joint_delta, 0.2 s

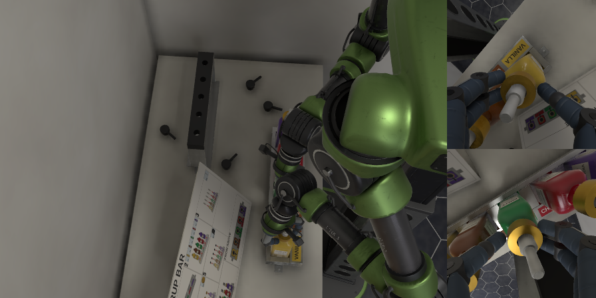R joints -69 -19 117 5 -68 170, 180 55 193, -3 -15 -99, -21 -97 16, 37, tips 0 -27 145, 12 27 147, -12 27 147. L joints -33 -48 131 -32 -89 -96, 145 225 192, -22 -2 -98, 61 78 -15, 37, tips 0 27 145, 12 -27 147, -12 -27 147. Torso joints 837. Base. Camera 176 617 1548, 13 -39 -91, -96 -29 -1

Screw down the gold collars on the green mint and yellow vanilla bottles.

R502502525503472495509t500496500i500505500m500505500 L641533490533380660503t500502500i500498500m500499499 B500500500
